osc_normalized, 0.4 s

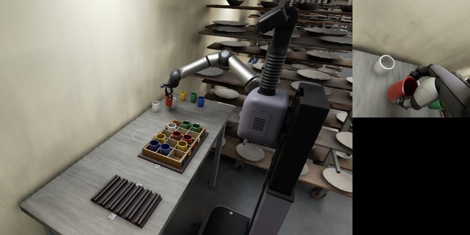R 626 -237 123, 0 0 -100, 71 -71 0, 42, tips 12 10 105, 20 64 105, 6 66 106, -8 35 48. Base. Camera 37 860 696, 37 -78 -50, -89 -45 4

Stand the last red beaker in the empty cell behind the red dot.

[-0.217, 0.448, 0.107, 0.000, 0.000, 0.000, 0.33, 0.002, 0.006, -0.003, 0.000, 0.000, 0.000, 0.000, -0.007, -0.004, 0.000, 0.006, -0.005, 0.000, 0.000, 0.000]
